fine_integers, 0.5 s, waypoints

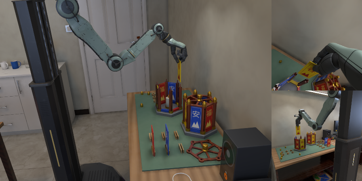R 727 137 374, 8 0 -100, 100 -5 8, 0, tips 19 47 149, 31 62 151, 8 65 149, -14 51 67. Base. Camera 394 -1309 774, 2 93 -38, 100 -5 -7
72669,13674,37372,22323,21285,977,0,1926,4678,14867,3126,6248,15067,766,6491,14934,-1366,5139,6728,0,0,0

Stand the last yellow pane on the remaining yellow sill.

72648,13492,25408,22823,20899,1099,47,2328,7273,13775,2712,4750,14448,712,5458,14362,-1363,5101,6749,0,0,6
